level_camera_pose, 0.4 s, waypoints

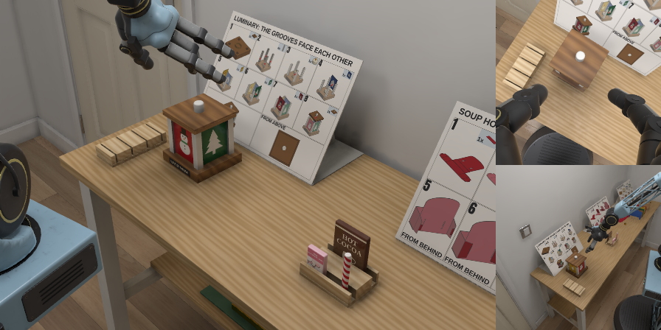R -167 573 1202, 22 87 45, 94 -6 -34, 79, tips 0 -52 176, 30 125 157, 0 50 178, -30 124 157. Camera 875, 0 57 82, 100 1 0
R458643551522587545594494466079t500500500i500500500m500500500r500500500

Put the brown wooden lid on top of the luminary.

done
